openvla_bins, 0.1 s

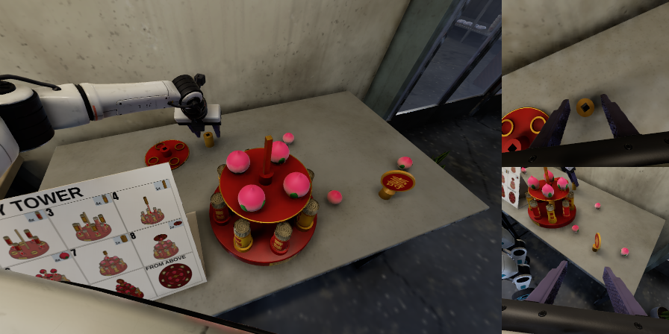R 566 62 274, -52 10 85, 67 -57 48, 70. L -155 -123 744, 0 22 97, 100 0 0, 61. Base. Head 12 50. Camera 543, 0 -64 -77

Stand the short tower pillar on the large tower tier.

128 128 128 128 128 128 140 128 131 131 128 128 128 121 128 128 128 128 128
